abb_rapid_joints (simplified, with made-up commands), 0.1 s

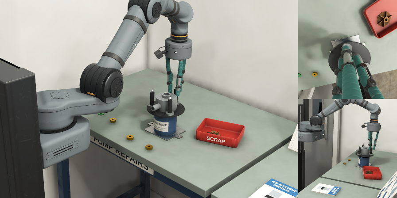R joints 27 -38 44 72 -21 77 -41, 639 12 158, -1 1 -100, 50 -87 -1, 28. Torso joints 819. Base. Camera -686 -1116 912, 66 63 -42, 70 -72 2
MoveAbsJ [27.2,-37.6,43.5,71.6,-21.2,77.1,-41.3], v10, fine, tool0;
g_MoveTo 27.6;
Set_torso [818.7];
Set_base [0.0,0.0,0.0];

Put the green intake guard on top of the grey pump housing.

MoveAbsJ [25.6,-35.8,41.2,69.8,-23.1,82.2,-43.1], v100, fine, tool0;
Set_base [0.0,0.1,0.0];
